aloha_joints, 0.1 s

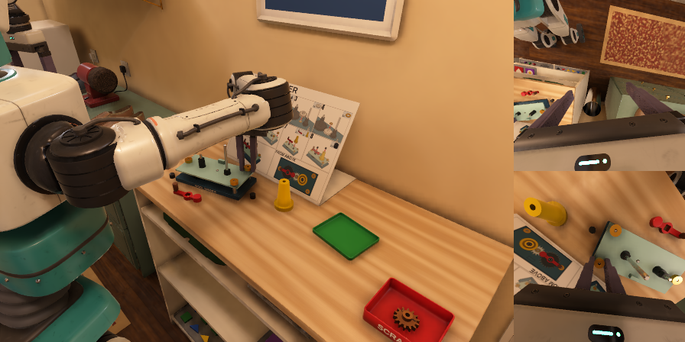R joints 92 28 -104 71 -84 78 -153, 566 -184 903, 0 0 -100, -26 96 0, 24. L joints -12 118 29 110 121 -94 32, 363 369 1133, 0 0 -100, 0 100 0, 128. Torso joints 391. Base. Camera -193 -625 1454, 74 40 -54, 46 -89 -3
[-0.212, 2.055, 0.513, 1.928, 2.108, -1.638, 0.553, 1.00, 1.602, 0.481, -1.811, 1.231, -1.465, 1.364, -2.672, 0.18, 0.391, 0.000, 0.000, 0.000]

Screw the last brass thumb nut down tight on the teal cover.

[-0.212, 2.054, 0.513, 1.928, 2.108, -1.638, 0.553, 1.00, 1.604, 0.472, -1.815, 1.218, -1.459, 1.370, -2.258, 0.00, 0.391, 0.000, 0.000, 0.000]
